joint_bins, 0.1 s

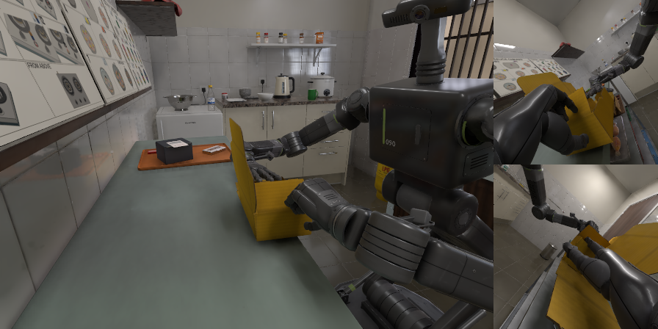R joints 44 46 -37 93 126 -65 -78, 472 -125 807, 5 62 -78, -2 78 62, 49, tips 69 88 87, 34 147 92, 6 157 97, -23 147 95, -50 127 77. L joints 43 41 -21 95 122 -70 -61, 485 130 898, 4 -71 -70, -8 69 -71, 26, tips 15 -18 125, 15 -75 125, 6 -43 74, -10 -40 66, -21 -39 60. Torso joints 184. Base. Camera 745 561 1169, -29 -90 -33, -95 31 -1

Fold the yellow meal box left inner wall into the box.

128 128 128 128 128 128 128 127 128 128 128 128 128 128 128 128 128 128 128 128 128 128 128 136 126 121 125 123 122 130 80 128 128 128 128 128 128 128 128 128 128 128 128 128 128 128 128 128 128 128
